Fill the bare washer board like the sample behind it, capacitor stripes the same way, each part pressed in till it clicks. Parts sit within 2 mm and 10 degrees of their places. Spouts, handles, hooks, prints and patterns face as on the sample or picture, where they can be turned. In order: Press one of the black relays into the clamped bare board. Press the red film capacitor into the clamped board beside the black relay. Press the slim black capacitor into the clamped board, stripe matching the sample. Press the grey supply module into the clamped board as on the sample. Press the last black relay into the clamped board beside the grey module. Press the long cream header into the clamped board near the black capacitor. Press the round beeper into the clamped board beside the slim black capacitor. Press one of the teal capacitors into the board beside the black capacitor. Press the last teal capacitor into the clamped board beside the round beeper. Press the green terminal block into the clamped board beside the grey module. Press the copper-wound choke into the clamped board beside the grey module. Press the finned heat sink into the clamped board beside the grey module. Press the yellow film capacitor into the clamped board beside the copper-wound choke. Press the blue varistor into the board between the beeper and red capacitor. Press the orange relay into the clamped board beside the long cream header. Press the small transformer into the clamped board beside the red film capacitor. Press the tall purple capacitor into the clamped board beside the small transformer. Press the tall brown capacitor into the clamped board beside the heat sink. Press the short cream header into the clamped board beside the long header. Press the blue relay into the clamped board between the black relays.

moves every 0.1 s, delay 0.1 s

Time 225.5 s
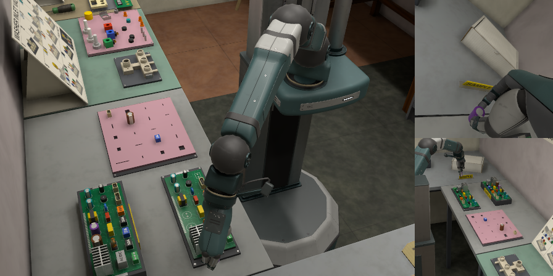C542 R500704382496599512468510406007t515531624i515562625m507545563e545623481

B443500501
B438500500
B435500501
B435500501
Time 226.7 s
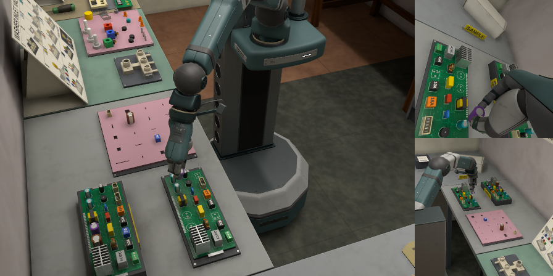C542 R481704441496599512468510406007t515531624i515562625m507545563e525623540

hold
hold
R499499501500500500500
R500500500
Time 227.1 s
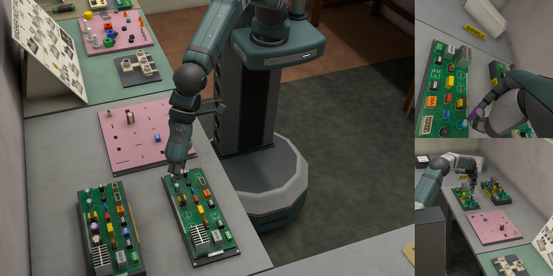C542 R481704441496599512468510406007t515531624i515562625m507545563e525623539

hold
hold
R503500491500499500500
R507500480500498500500
R512500466500496500500
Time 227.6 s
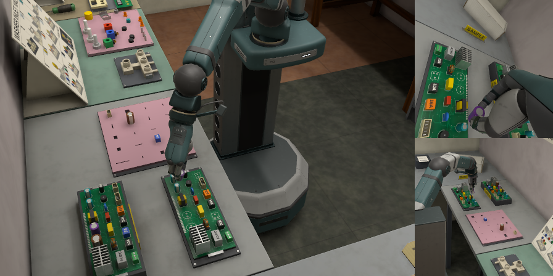C542 R482704438496599512469510405007t515531624i515562625m507545563e525624539

R515499458500495500500
R513500463500496500500
R510501474499497500500
R505499487
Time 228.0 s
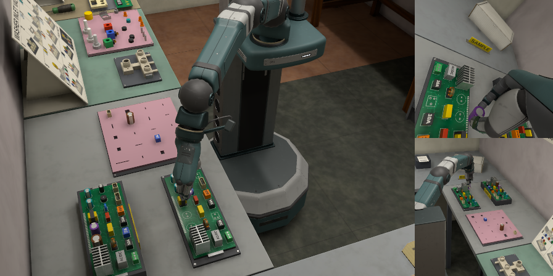C542 R487704423495599512475511404007t515531624i515562625m507545563e525640529

hold
R501499499
hold
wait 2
R499508501498499501500
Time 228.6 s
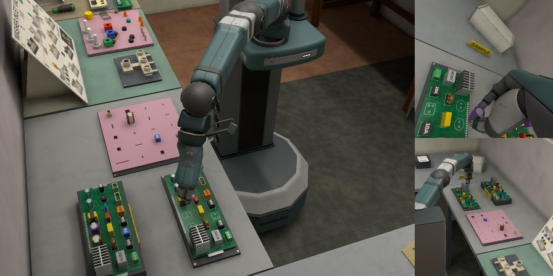C542 R488704421495599511476510403007t515531624i515562625m507545563e525645526

R499517503497499502500
R499525503498500501500
R499529501
R499524500
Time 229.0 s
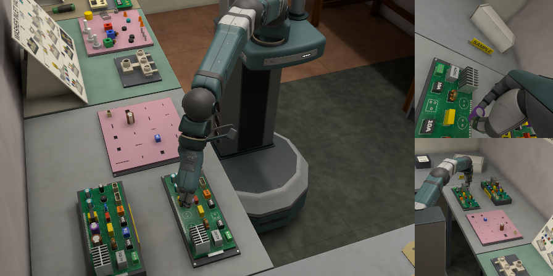C542 R487712421493599508476507403007t515531624i515562625m507545563e525644527

R500514500
R500506501499500500500
R500505500
R500503500
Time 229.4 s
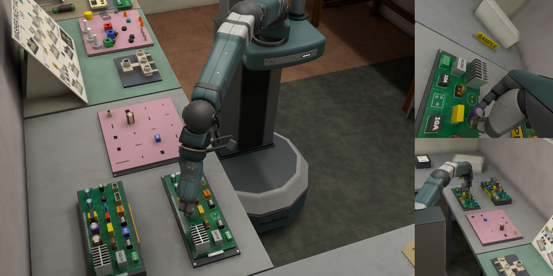C542 R487718421493599508476506403007t515531624i515562625m507545563e525645527

R500502500
R499501501499500501500
R498501501498499501500
R498501502498499502500
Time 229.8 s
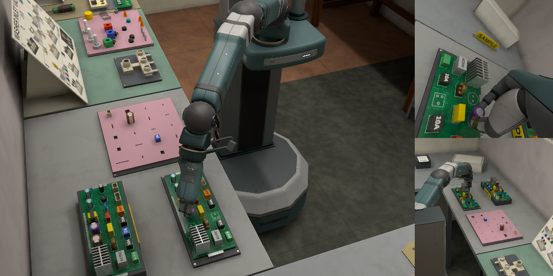C542 R487719421493599507476505403007t515531624i515562625m507545563e525644527

hold
R499501501499500501500
R498501501498500501500
R498501501498500501500
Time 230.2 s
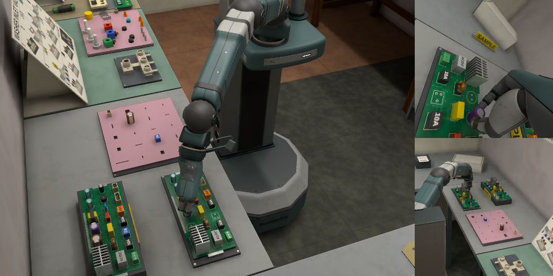C542 R486719422490599504477502403007t515531624i515561625m507545563e525641528

R498501501498499501500
R498502501499499501500
R498502501499500501500
R498502501
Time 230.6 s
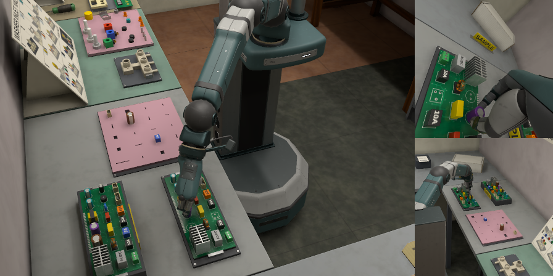C542 R486719422489599502477499403007t515531624i515561625m507545563e525640529

hold
hold
R499505501t502514496i502486495
R499509501t503523492i504477490m500500501
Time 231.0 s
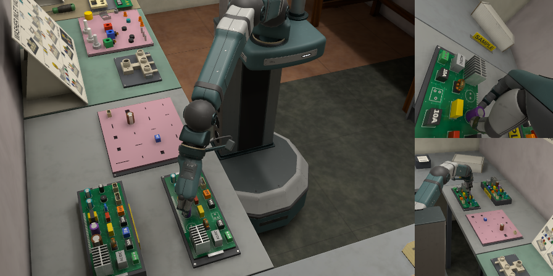C542 R486719422489599501477499403007t515531624i515561625m507545563e525639529

R499513502t504529489i505472487
R500516502t504529488m500501500
R500516502t503529488m500500499
R500514501m500500499
